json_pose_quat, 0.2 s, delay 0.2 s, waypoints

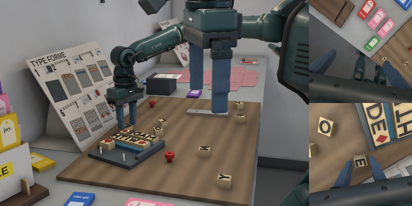R 545 -252 46, 0 0 -100, 65 76 0, 40. L 353 270 289, 0 0 -100, 18 -98 0, 110. Base. Camera 407 775 430, 5 -95 -30, -100 -4 -3
{"right": {"position": [0.545, -0.252, 0.046], "rotation": [0.001, -0.345, -0.939, 0.001], "gripper": 0.040}, "left": {"position": [0.353, 0.270, 0.289], "rotation": [0.002, 0.996, 0.090, 0.000], "gripper": 0.110}, "base": [0.000, 0.000, 0.000]}

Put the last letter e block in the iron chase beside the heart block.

{"right": {"position": [0.544, -0.251, 0.039], "rotation": [0.000, -0.344, -0.939, 0.001], "gripper": 0.017}, "left": {"rotation": [0.001, 0.996, 0.084, 0.001]}, "base": [0.000, -0.001, 0.000]}
